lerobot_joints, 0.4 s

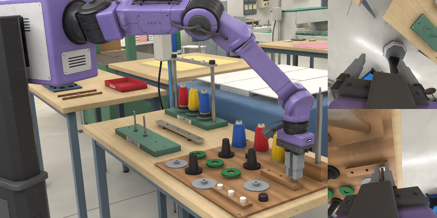R joints 112 75 3 61 -25 -49 -6, 311 -705 44, 0 0 -100, -42 -91 0, 15. L joints 170 87 26 131 -34 -124 86, 360 329 364, 0 0 -100, 0 -100 0, 94. Torso joints 838. Base. Camera -784 -1088 534, 77 58 -25, 59 -81 -6
{"right_j1.pos": 112.4, "right_j2.pos": 75.4, "right_j3.pos": 2.9, "right_j4.pos": 60.8, "right_j5.pos": -25.4, "right_j6.pos": -49.2, "right_j7.pos": -5.7, "right_grip.pos": 16, "left_j1.pos": 170.3, "left_j2.pos": 86.7, "left_j3.pos": 25.5, "left_j4.pos": 131.3, "left_j5.pos": -34.0, "left_j6.pos": -123.7, "left_j7.pos": 86.4, "left_grip.pos": 100, "t1.pos": 837.9, "forward.pos": 0.0, "left.pos": 0.0, "turn_left.pos": 0.0}

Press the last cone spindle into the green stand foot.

{"right_j1.pos": 104.9, "right_j2.pos": 74.6, "right_j3.pos": 8.1, "right_j4.pos": 58.6, "right_j5.pos": -22.4, "right_j6.pos": -48.2, "right_j7.pos": -8.0, "right_grip.pos": 16, "left_j1.pos": 170.0, "left_j2.pos": 85.8, "left_j3.pos": 25.6, "left_j4.pos": 131.2, "left_j5.pos": -34.1, "left_j6.pos": -122.7, "left_j7.pos": 85.9, "left_grip.pos": 100, "t1.pos": 837.8, "forward.pos": -0.2, "left.pos": 0.0, "turn_left.pos": 0.0}
